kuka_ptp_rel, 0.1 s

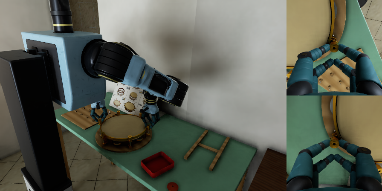R joints 58 18 -88 76 -118 76 147, 463 -47 80, 0 0 -100, -8 100 0, 15, tips 19 -15 131, 19 16 131, -19 6 128, -19 -6 128. L joints 74 61 -121 124 -126 59 -140, 304 225 81, 0 0 -100, -82 58 0, 14, tips 19 15 131, 19 -16 131, -19 -7 127, -19 5 127. Torso joints 861. Base. Camera -268 -658 651, 68 62 -38, 67 -74 0

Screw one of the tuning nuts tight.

R: PTP_REL {A1 0.77, A2 -0.30, A3 -1.27, A4 0.10, A5 0.75, A6 -0.53, A7 -9.30}
R: GRIP(1.2)
R: SET_thumb({thumb_x 0.0, thumb_y -4.1, thumb_z 1.0})
R: SET_index({index_x 0.0, index_y 6.0, index_z 2.0})
R: SET_middle({middle_x 0.0, middle_y 2.0, middle_z 1.0})
R: SET_ring({ring_x 0.0, ring_y -2.0, ring_z 1.0})
L: PTP_REL {A1 -1.60, A2 0.97, A3 1.36, A4 0.62, A5 -0.88, A6 0.53, A7 9.86}
L: GRIP(1.0)
L: SET_thumb({thumb_x 0.0, thumb_y 4.0, thumb_z 1.0})
L: SET_index({index_x 0.0, index_y -5.0, index_z 2.0})
L: SET_middle({middle_x 0.0, middle_y -2.0, middle_z 1.0})
L: SET_ring({ring_x 0.0, ring_y 2.0, ring_z 1.0})
